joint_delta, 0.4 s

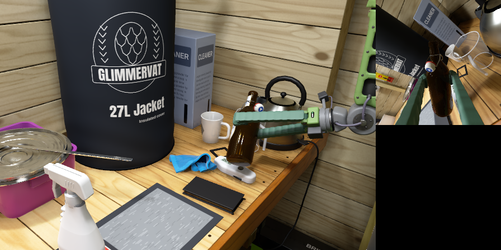R joints 49 55 130 122 74 46, 612 -222 152, 93 18 -32, -12 -67 -73, 75. Torso joints 99. Camera 212 603 584, 54 -72 -43, -79 -61 3

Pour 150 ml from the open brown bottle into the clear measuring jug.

R517504457420460687481
